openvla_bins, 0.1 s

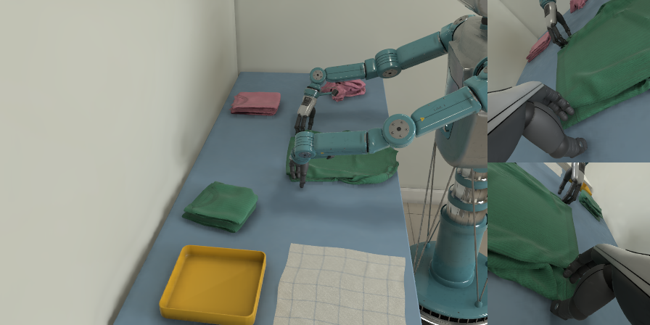R 256 -133 2041, 4 86 51, -61 42 -67, 42, tips 15 18 125, 21 75 125, 4 76 125. L 193 59 1729, 4 86 51, 21 50 -84, 43, tips 15 -18 124, 21 -76 126, 4 -75 125. Base. Camera 966, -4 -86 -52

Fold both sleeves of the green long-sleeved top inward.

128 128 128 128 128 128 91 128 130 128 128 126 128 128 127 128 128 128 128 128 128 128 91 128 127 128 128 130 128 128 130 128 128 128 128
